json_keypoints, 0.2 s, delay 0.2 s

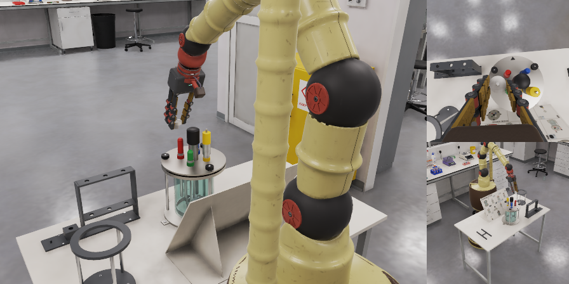R 631 -60 371, 40 -1 -92, -7 -100 -2, 34. Base. Camera -361 530 810, 74 -54 -41, -59 -81 1
{"arm": {"points": [583.0, -59.2, 480.9, 632.3, -33.4, 371.3, 628.8, -87.4, 370.3]}, "base": [0.0, 0.0, 0.000]}

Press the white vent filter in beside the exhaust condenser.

{"arm": {"points": [558.0, -147.7, 487.4, 606.2, -134.5, 377.8, 607.0, -154.9, 377.6]}, "base": [0.0, 0.2, 0.000]}
